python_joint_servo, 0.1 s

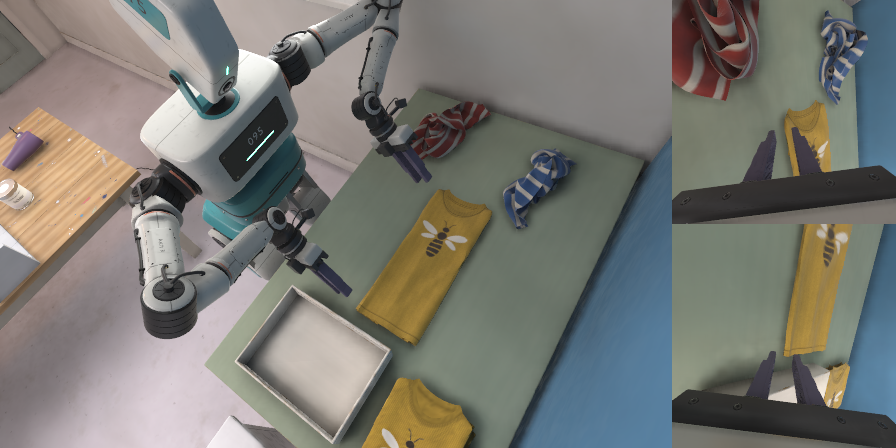R joints 107 30 -128 139 -140 77 32, 419 -133 62, 62 -1 -79, 79 -1 62, 30. L joints 100 72 -124 143 32 -66 -3, 422 260 62, 61 -1 -79, 79 -1 61, 29. Torso joints 306. Base. Camera 770 -321 1004, -43 30 -85, 80 57 -20
right.servo_j([1.863, 0.531, -2.226, 2.425, -2.440, 1.341, 0.553])
right.gripper.move(0.030)
left.servo_j([1.747, 1.250, -2.163, 2.498, 0.561, -1.151, -0.053])
left.gripper.move(0.029)
torso.move(0.306)
base.move(0.000, 0.000, 0.000)

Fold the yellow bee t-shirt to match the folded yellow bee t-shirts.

right.servo_j([1.862, 0.530, -2.194, 2.417, -2.404, 1.346, 0.580])
left.servo_j([1.763, 1.257, -2.157, 2.495, 0.600, -1.148, -0.077])
